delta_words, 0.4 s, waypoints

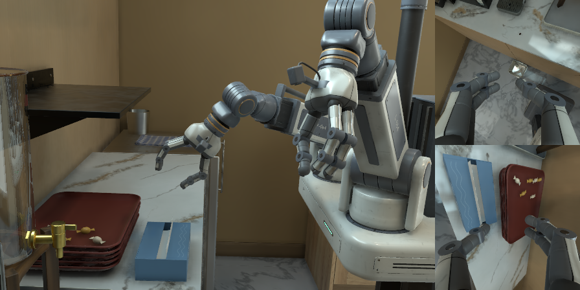R -96 320 1020, -63 78 3, -78 -63 -5, 59, tips 0 -39 145, 12 38 147, -12 38 147. L 151 173 616, -23 89 -39, -40 28 87, 26, tips 0 23 146, 12 -21 146, -12 -20 147. Camera 537, 1 23 97, 100 -4 0

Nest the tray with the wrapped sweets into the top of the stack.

done
